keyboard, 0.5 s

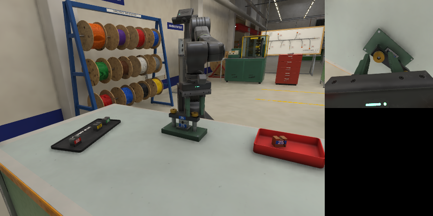R 115 236 667, 0 100 1, -98 0 -18, 44. Base. Camera 1257, -1 30 95, 100 5 0

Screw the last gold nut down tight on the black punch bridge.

> d6 r67 w30 k8 q15 j3 z36
